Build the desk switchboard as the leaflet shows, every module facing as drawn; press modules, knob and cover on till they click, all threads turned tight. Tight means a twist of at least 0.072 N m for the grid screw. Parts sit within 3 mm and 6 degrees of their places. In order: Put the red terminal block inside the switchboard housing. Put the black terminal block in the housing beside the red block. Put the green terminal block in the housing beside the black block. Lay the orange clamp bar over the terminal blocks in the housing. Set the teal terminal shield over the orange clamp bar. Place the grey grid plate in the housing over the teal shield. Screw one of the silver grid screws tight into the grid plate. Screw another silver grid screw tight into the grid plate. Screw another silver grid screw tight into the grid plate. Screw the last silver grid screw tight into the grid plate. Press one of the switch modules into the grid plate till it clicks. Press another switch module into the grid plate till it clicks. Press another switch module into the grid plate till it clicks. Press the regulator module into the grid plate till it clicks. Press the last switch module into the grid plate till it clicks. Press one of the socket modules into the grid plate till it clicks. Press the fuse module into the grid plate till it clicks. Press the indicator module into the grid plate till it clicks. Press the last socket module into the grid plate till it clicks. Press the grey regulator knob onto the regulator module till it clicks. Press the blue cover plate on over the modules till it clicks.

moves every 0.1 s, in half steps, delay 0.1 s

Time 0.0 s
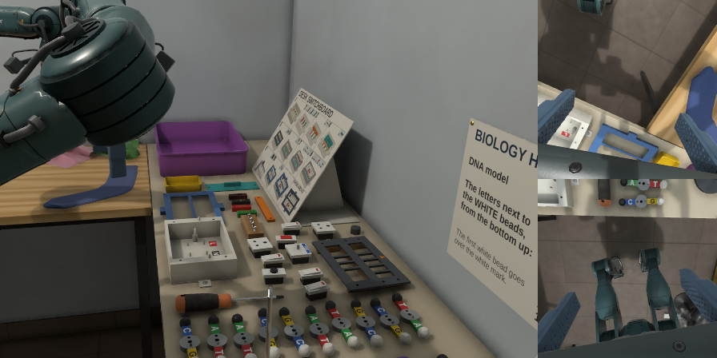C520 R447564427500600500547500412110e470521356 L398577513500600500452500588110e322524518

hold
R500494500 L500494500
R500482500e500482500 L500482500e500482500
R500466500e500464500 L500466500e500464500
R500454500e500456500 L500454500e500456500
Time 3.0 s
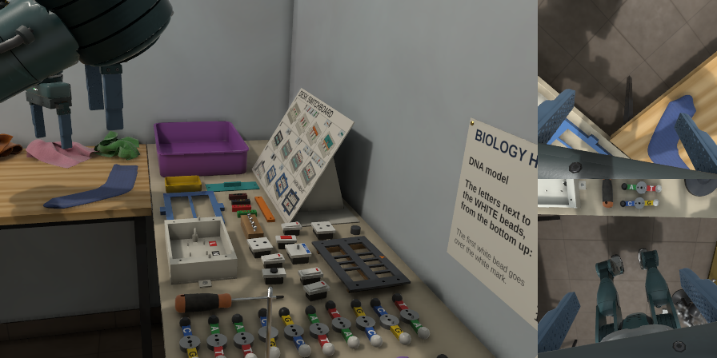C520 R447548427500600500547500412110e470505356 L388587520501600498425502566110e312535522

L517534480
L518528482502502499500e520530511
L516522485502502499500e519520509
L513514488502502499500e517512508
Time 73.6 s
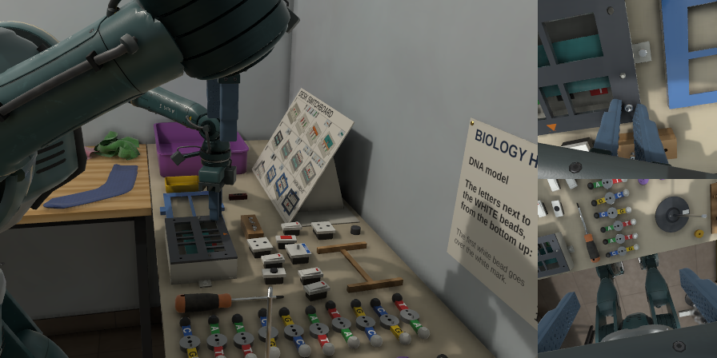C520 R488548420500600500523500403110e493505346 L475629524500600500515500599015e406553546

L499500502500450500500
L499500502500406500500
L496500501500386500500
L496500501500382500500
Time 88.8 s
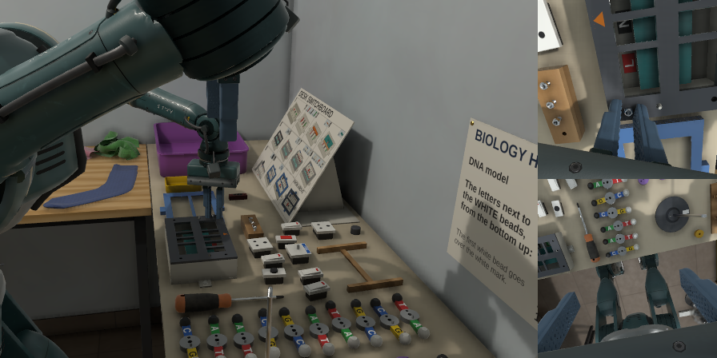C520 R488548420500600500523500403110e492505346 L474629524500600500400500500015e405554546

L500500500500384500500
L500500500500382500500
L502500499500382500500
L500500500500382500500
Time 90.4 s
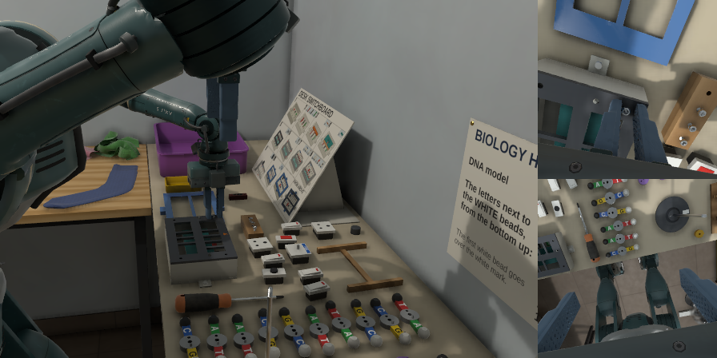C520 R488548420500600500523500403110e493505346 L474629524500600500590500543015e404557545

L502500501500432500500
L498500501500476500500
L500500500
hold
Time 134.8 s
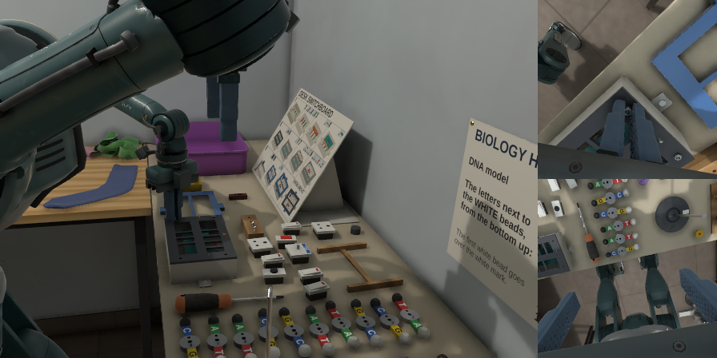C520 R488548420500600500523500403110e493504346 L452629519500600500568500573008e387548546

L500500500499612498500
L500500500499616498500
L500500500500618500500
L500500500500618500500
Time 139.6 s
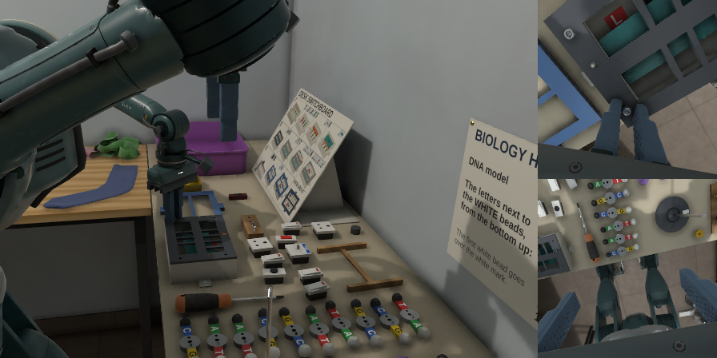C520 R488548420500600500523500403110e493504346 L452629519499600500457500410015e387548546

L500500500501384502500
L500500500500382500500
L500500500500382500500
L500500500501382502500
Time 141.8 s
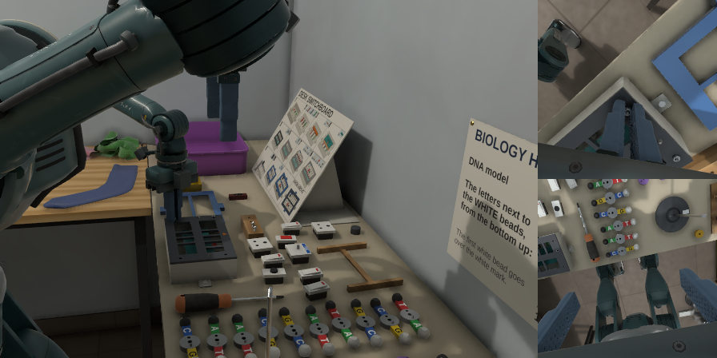C520 R488548420500600500523500403110e493504346 L452629519500600500565500576008e387548546

L500500500500550500500
L500500500500594500500
L500500500500614500500
L500500500500616500500
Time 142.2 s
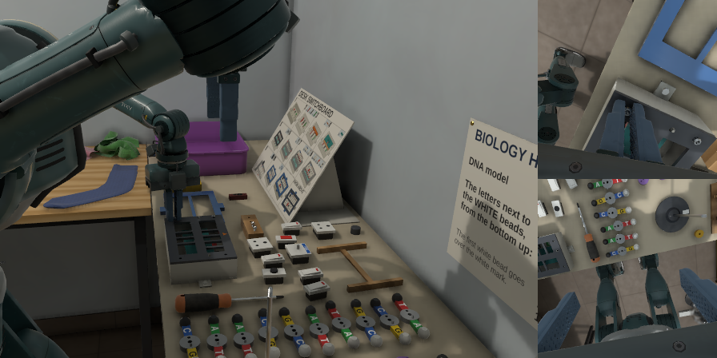C520 R488548420500600500523500403110e493504346 L452629519499600500593501537008e387549546

L500500500499616498500
L500500500499618498500e502494501
L500500500499618498500
L500500500499618498500
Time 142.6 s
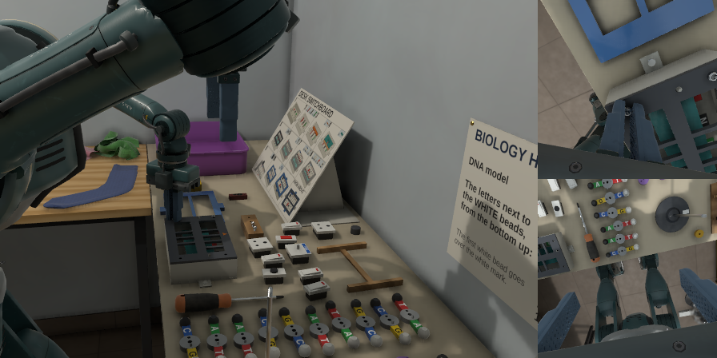C520 R488548420500600500523500403110e493504346 L452629519499600500587501450008e387548546

L500500500499618498500
L500500500499616498500
L500500500499616498500
L500500500499618498500
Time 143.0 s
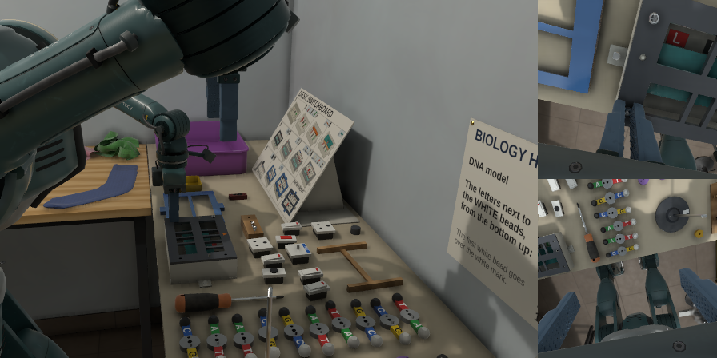C520 R488548420500600500523500403110e493504346 L452629519499600500516500401008e387548546

L500500500499618498500
L500500500499616498500
L500500500500616500500
L500500500502618499500
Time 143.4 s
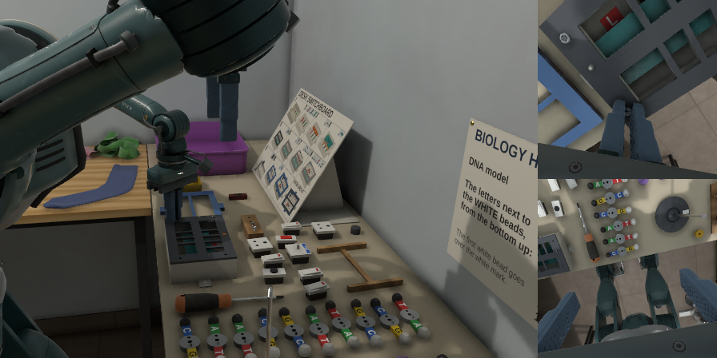C520 R488548420500600500523500403110e493504346 L452629519499600500433499426008e387548546

L500500500499618498500
L500500500499618498500
L500500500499618498500
L500500500500616500500
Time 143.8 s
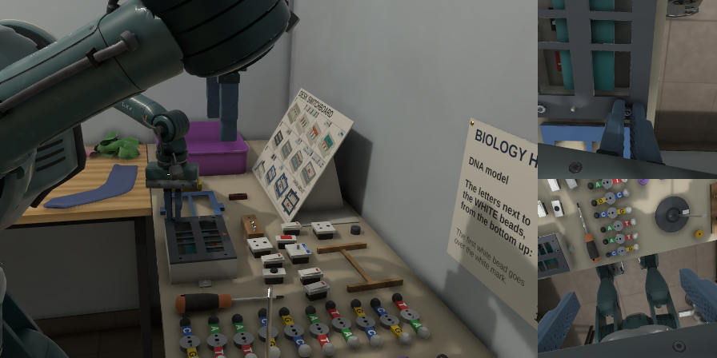C520 R488548420500600500523500403110e493504346 L452629519500600500400500506008e387548546

L500500500500616500500
L500500500499618498500
L500500500499618498500
L500498500499618498500
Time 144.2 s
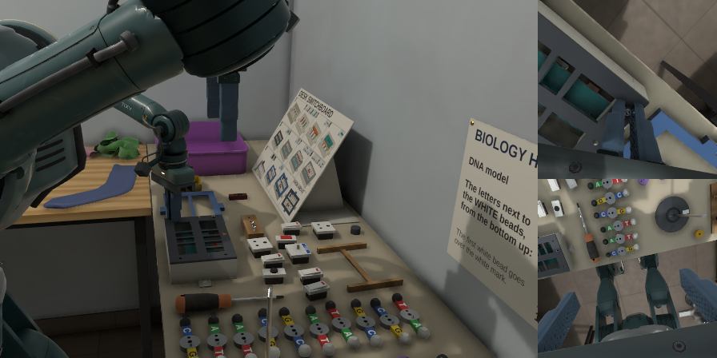C520 R488548420500600500523500403110e493504346 L452629519500600500442500582008e387548546

L500498500500618500500
L500498500500608500500
L500498500499568498500
hold
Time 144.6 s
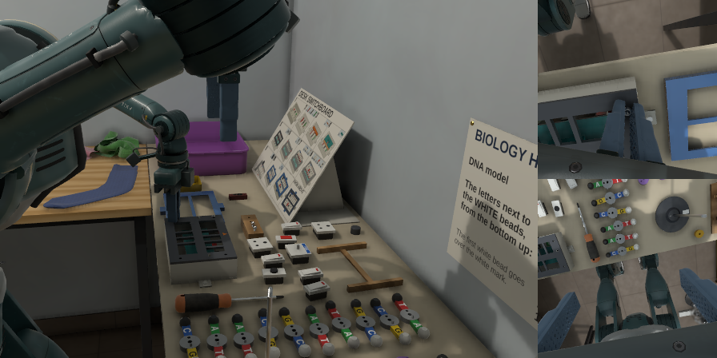C520 R488548420500600500523500403110e493504346 L452629519499600500520500598008e387548546

hold
L500498500500500500500
L500498500500500500510
L500498500500500500507
hold
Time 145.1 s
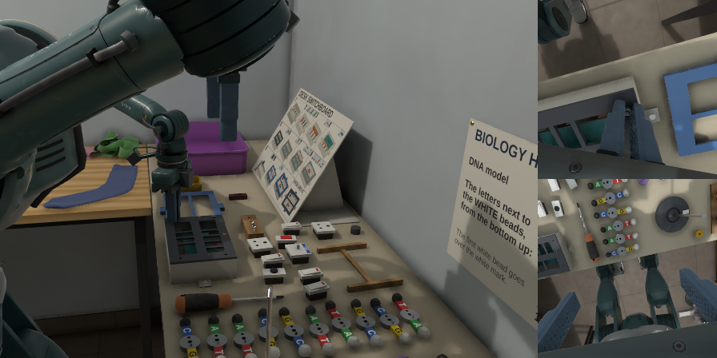C520 R488548420500600500523500403110e493504346 L452629519500600500525500597010e387548546

hold
L500502500500492500500
L500502500500450500500
L500500500501406502500
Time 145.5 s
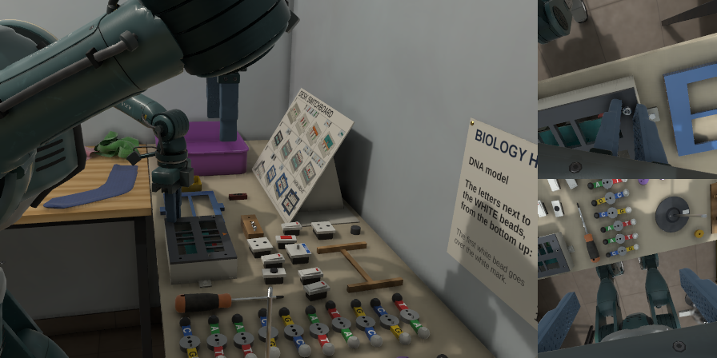C520 R488548420500600500523500403110e493504346 L452629519500600500522500598015e387548546

L500500500501386502500
L500500500500382500500
L500500500500382500500
L500500500500382500500e504496501
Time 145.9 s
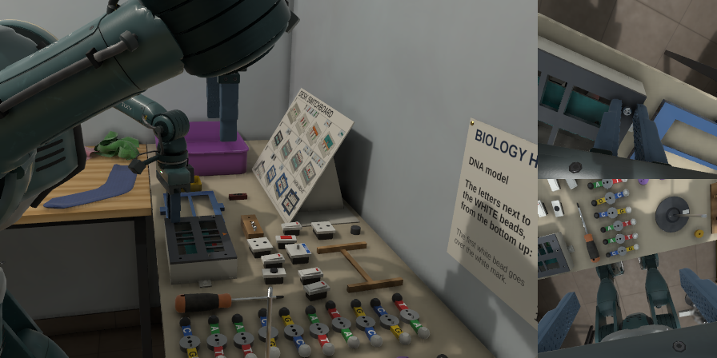C520 R488548420500600500523500403110e493504346 L452629519500600500446500584015e387548546

L500500500500384500500
L500498500500384500500
L499500498499382502500
L500500500498382501500
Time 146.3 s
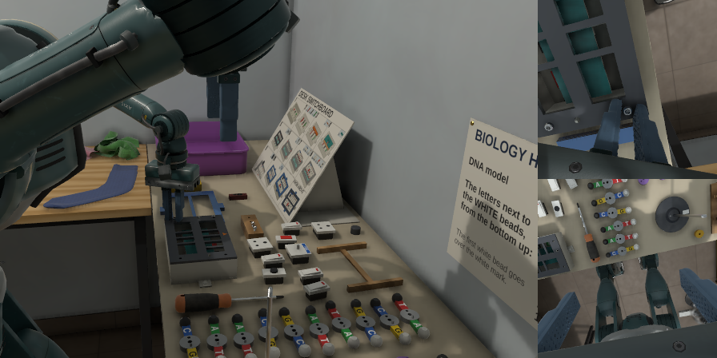C520 R488548420500600500523500403110e493504346 L452629519500600501401500511015e387548546

L500500500500382500500
L500500500501382502500
L500500500501382502500
L500500500500384500500
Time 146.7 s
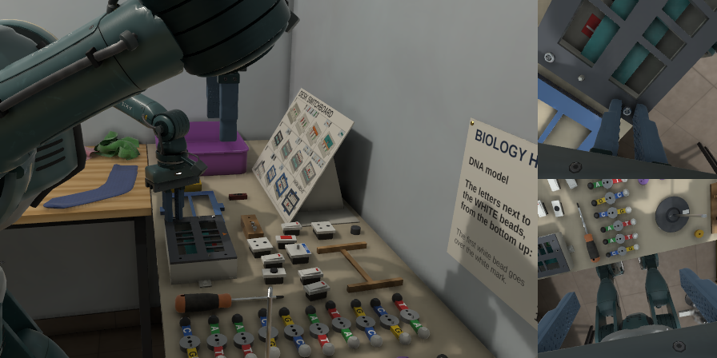C520 R488548420500600500523500403110e493504346 L452629519499600500430500429015e387548546

L499500498500384500500
L500500500501382502500
L500500500501382502500
L500500500500382500500
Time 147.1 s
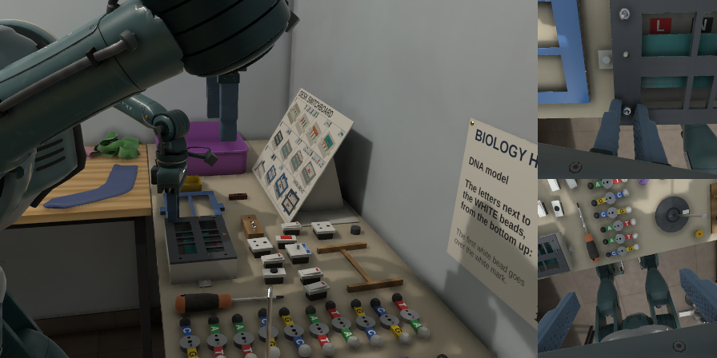C520 R488548420500600500523500403110e493504346 L452629519499600500512500401015e387548546

L500500500500382500500
L500500500501382502500
L500500500501384502500
L500500500500384500500
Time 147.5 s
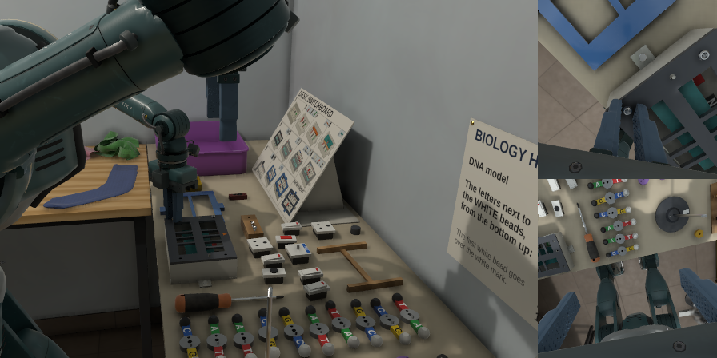C520 R488548420500600500523500403110e493504346 L452629519499600500585501448015e387549546

L500500500500382500500
L500500500501382502500
L500500500501382502500
L500500500500390500500
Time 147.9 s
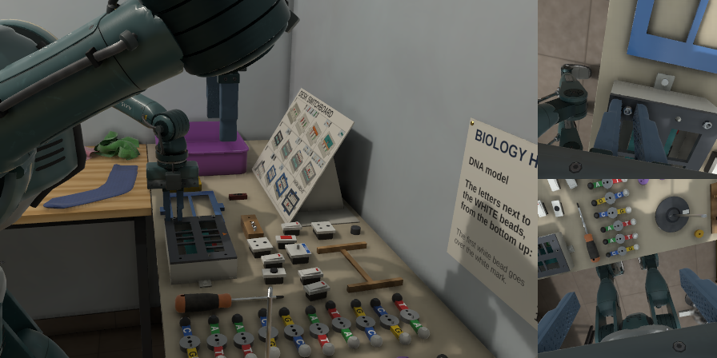C520 R488548420500600500523500403110e493504346 L452629519499600500594501534015e387549546

L500500500500432500500
hold
hold
L500500500500500500500
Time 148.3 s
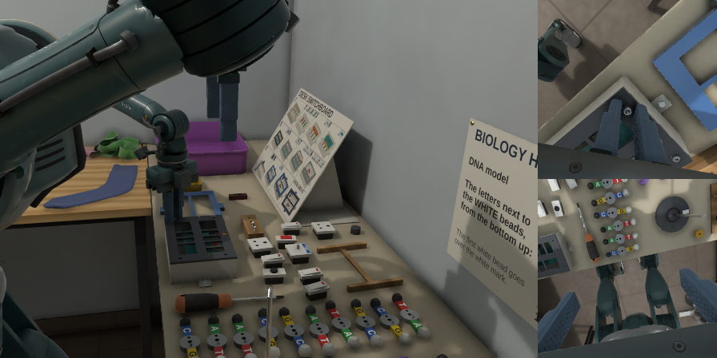C520 R488548420500600500523500403110e493504346 L452629519500600500564500577015e387549546

hold
hold
L500500500500500500485
hold
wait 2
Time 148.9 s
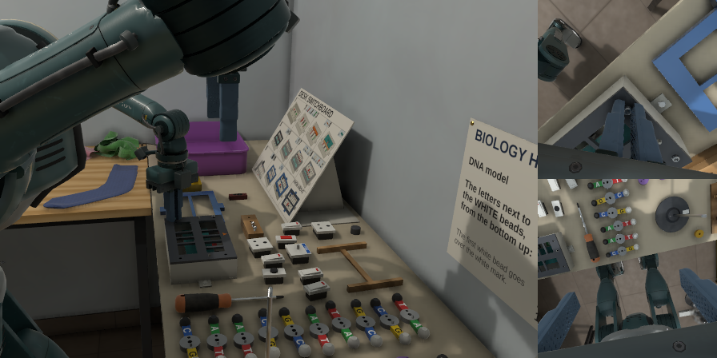C520 R488548420500600500523500403110e493504346 L452629519500600500564500577008e387549546

L500500500500508500500
L500500500500550500500
L500500500500594500500
L500500500499614498500
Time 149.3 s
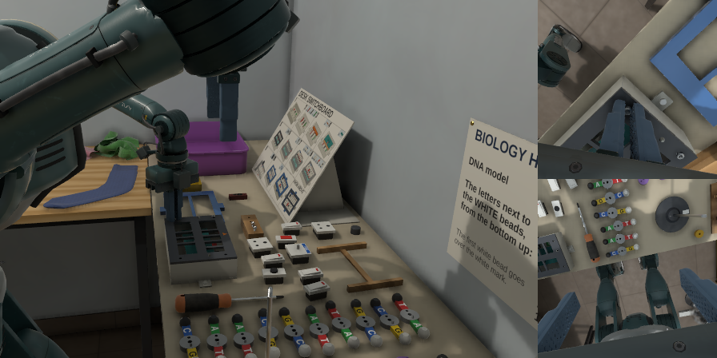C520 R488548420500600500523500403110e493504346 L452629519500600500576500565008e387549546

L500500500499618498500
L500500500499618498500
L500500500500618500500
L500500500499616498500
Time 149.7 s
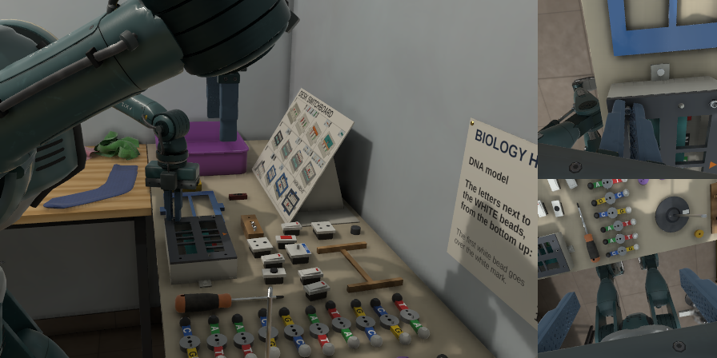C520 R488548420500600500523500403110e493504346 L452629519499600500598501483008e387549546

L500500500499616498500
L500500500499618498500
L500500500499618498500
L500500500499618498500
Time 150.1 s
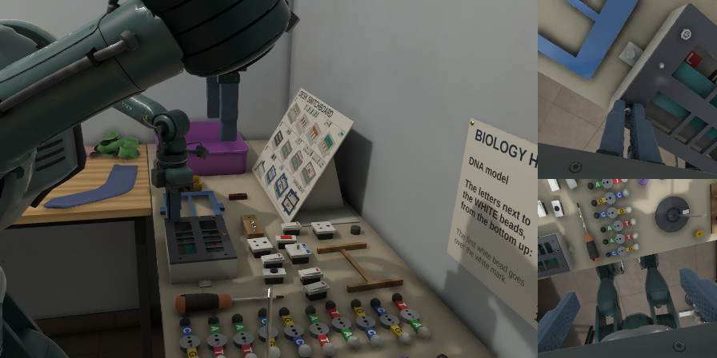C520 R488548420500600500523500403110e493504346 L452629519499600500548500412008e387549546

L500500500499618498500
L500500500499618498500
L500500500499618498500
L500500500501618498500
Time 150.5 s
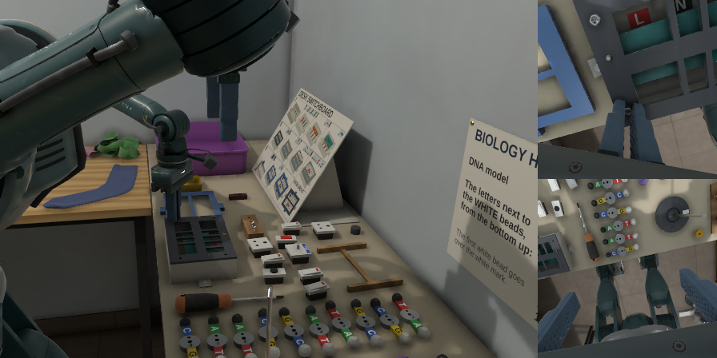C520 R488548420500600500523500403110e493504346 L452629519499600500461500408008e387549546

L500500500501616498500
L500500500500616500500
L500500500500618500500
L500500500500618500500
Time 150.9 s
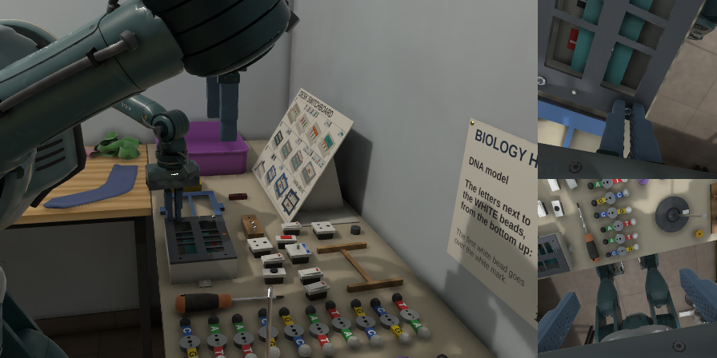C520 R488548420500600500523500403110e493504346 L452629519500600500404500472008e387549546

L500500500500618500500
L500500500499618498500
L500500500499618498500
L500500500500618500500
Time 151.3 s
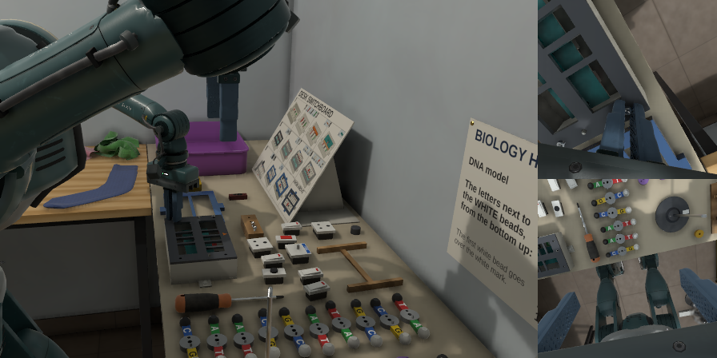C520 R488548420500600500523500403110e493504346 L452629519500600500419500558008e387549546

L500500500500616500500
L500500500499616498500
L500500500499610498500
L500500500500568500500
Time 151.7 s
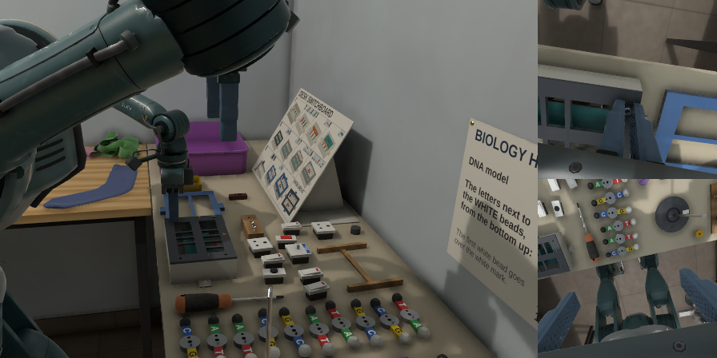C520 R488548420500600500523500403110e493504346 L452629519500600500494500600008e387549546

L500500500500524500500
hold
hold
L500500500500500500510
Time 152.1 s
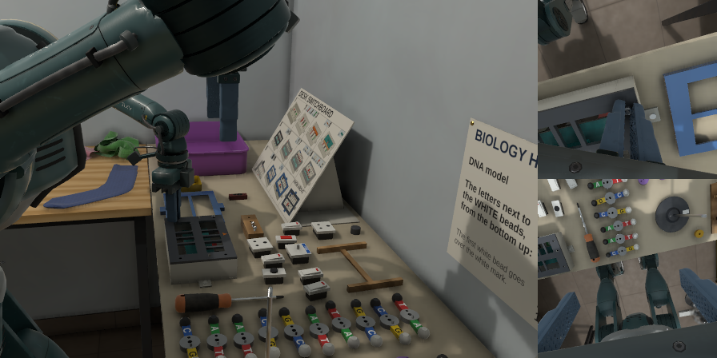C520 R488548420500600500523500403110e493504346 L452629519500600500525500597008e387549546

L500500500500500500507
hold
hold
L500500500500490500500
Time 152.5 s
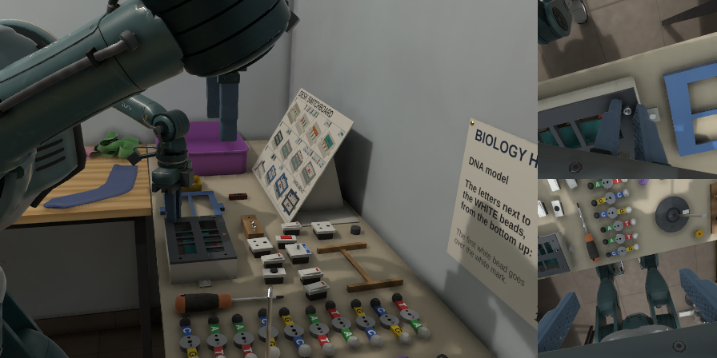C520 R488548420500600500523500403110e493504346 L452629519500600500525500597015e387549546

L500500500500450500500
L500500500500406500500
L500500500501386502500
L500500500501384502500
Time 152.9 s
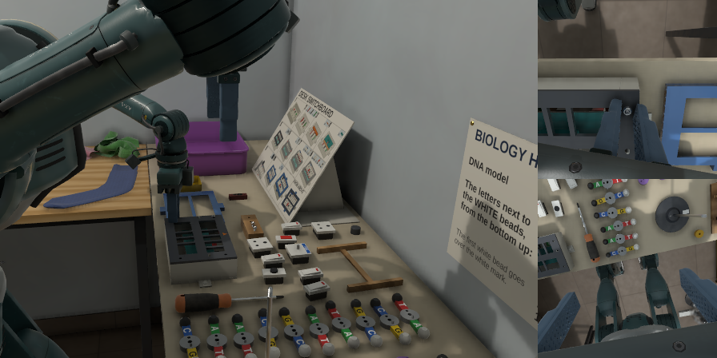C520 R488548420500600500523500403110e493504346 L452629519500600500488500599015e387549546

L500500500500382500500
L500500500500382500500
L500500500501382502500
L500500500501382502500
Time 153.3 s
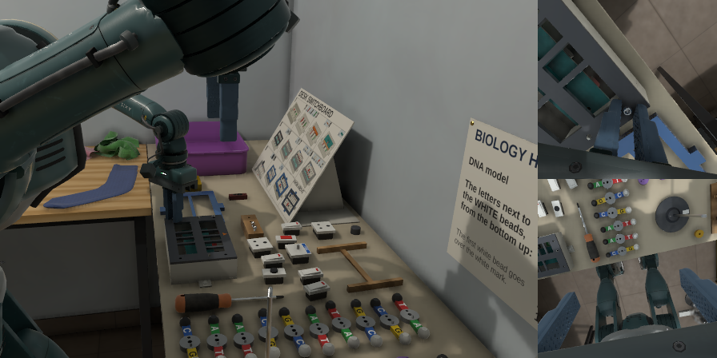C520 R488548420500600500523500403110e493504346 L452629519500600500415500552015e387549546

L500500500500384500500
L500500500500384500500
L500500500500382500500e502494501
L500500500500382500500
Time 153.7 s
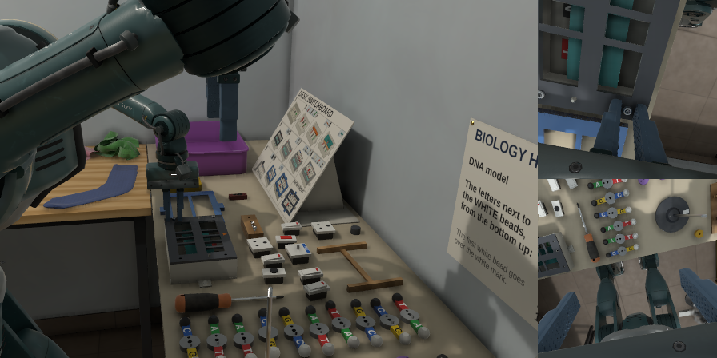C520 R488548420500600500523500403110e493504346 L452629519499600501406500466015e387549546

L500498500500382500500
L498500499499382502500
L500500500501382502500
L502500499500382500500
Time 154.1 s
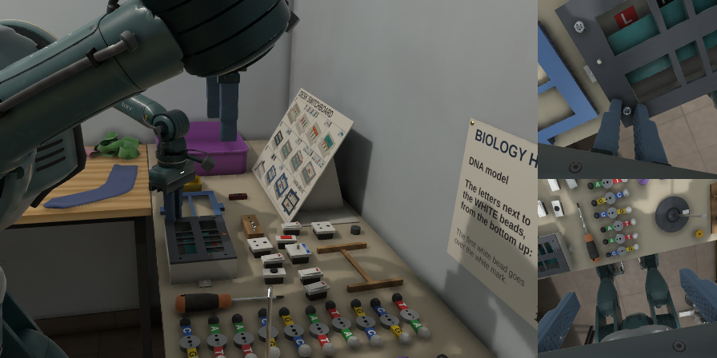C520 R488548420500600500523500403110e493504346 L452629519499600500468500405015e387549546

L500500500500384500500
L498500501501384502500
L500500500501382502500
L502500499500382500500
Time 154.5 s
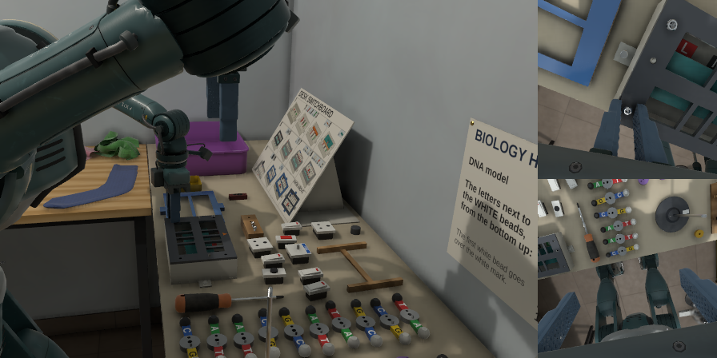C520 R488548420500600500523500403110e493504346 L452629519499600500554500416015e387549546

L500500500500382500500
L500500500501382502500
L500500500501382502500
L500500500500384500500
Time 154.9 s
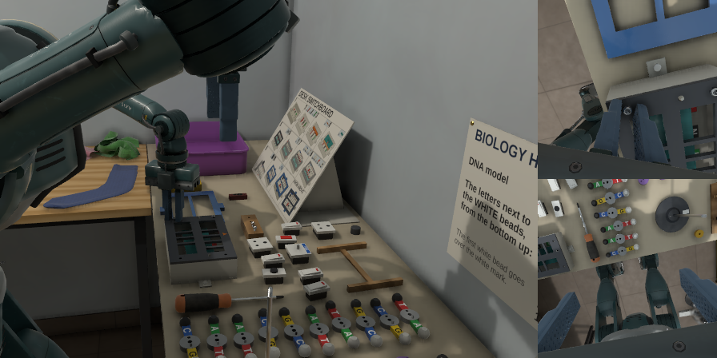C520 R488548420500600500523500403110e493504346 L452629519499600500599501490015e387549546

L500500500500384500500
L500500500501390502500
L500500500500432500500
L500500500500476500500
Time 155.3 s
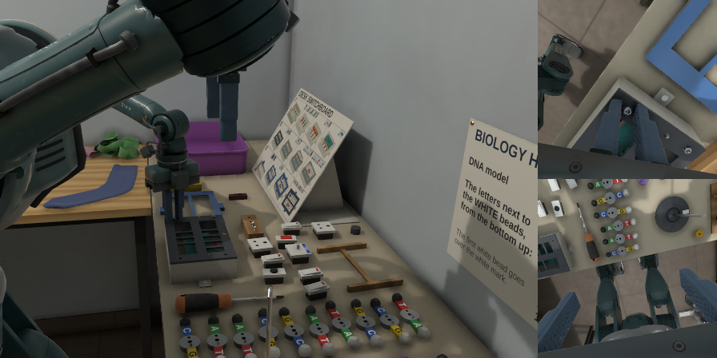C520 R488548420500600500523500403110e493504346 L452629519499600500572500569015e387549546

hold
hold
L500500500500502500485
hold
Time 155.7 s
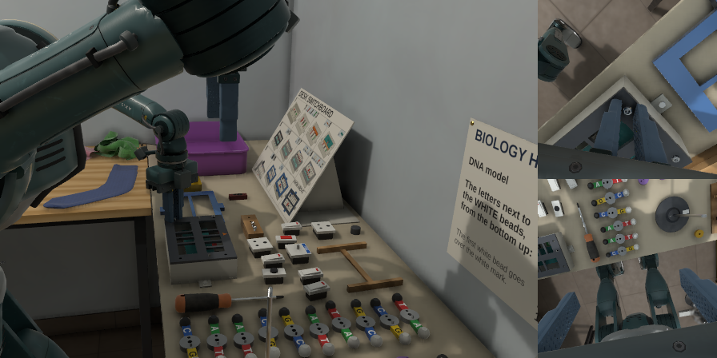C520 R488548420500600500523500403110e493504346 L452629519499600500564500577015e387549546

hold
hold
L500500500500508500500
L500500500500550500500
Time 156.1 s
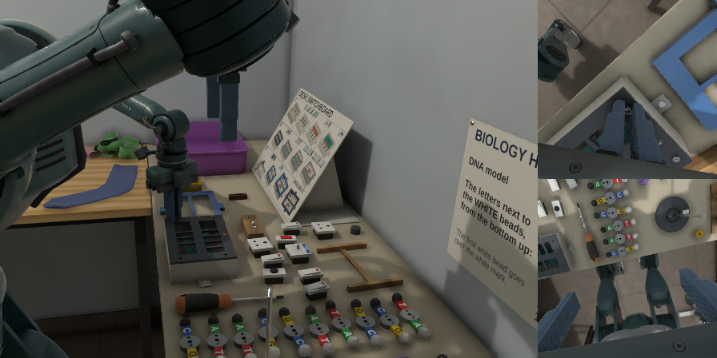C520 R488548420500600500523500403110e493504346 L452629519500600500565500576008e387549546

L500500500499594498500
L500500500499612498500
L500500500500616500500
L500500500500618500500
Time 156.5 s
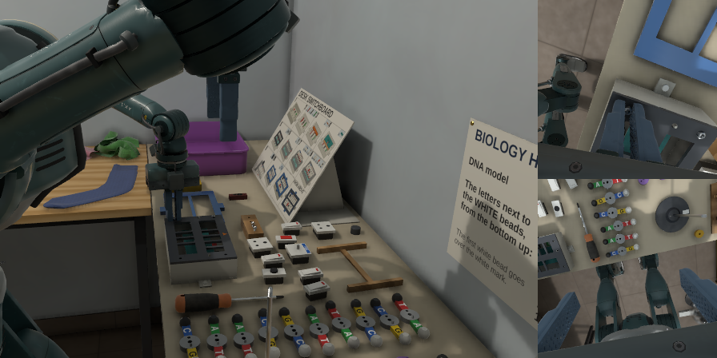C520 R488548420500600500523500403110e493504346 L452629519500600500596500527008e386549546

L500500500499618498500
L500500500499616498500
L500500500499616498500
L500500500499618498500
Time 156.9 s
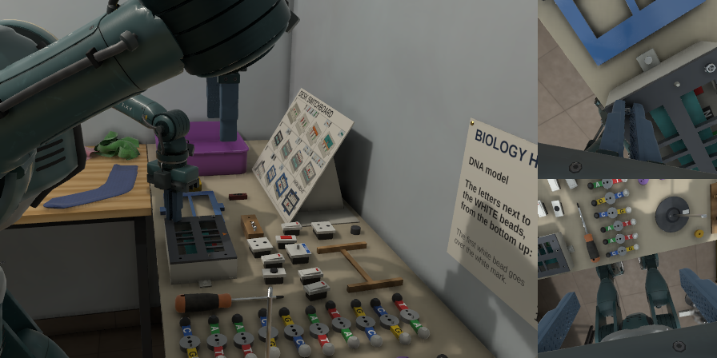C520 R488548420500600500523500403110e493504346 L452629519499600500582500442008e387549546

L500500500499618498500
L500500500499618498500
L500500500499618498500
L500500500499618498500
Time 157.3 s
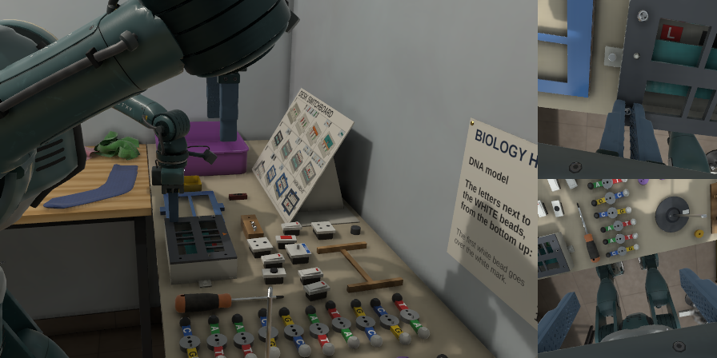C520 R488548420500600500523500403110e493504346 L452629519499600500506500400008e387549546

L500500500499616498500
L500500500502616499500
L500500500502618499500
L500500500499618498500
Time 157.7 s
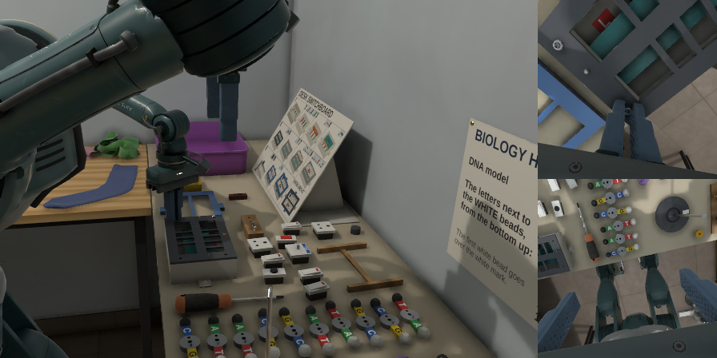C520 R488548420500600500523500403110e493504346 L452629519499600500426500433008e387550546

L500500500499618498500
L500500500500618500500
L500500500500616500500
L500500500500616500500
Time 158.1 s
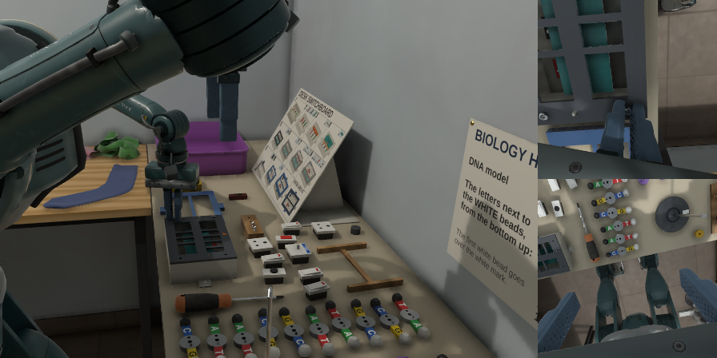C520 R488548420500600500523500403110e493504346 L452629519500600500401500517008e387549546

L500500500499618498500
L500500500499618498500
L500500500500618500500
L500500500500618500500
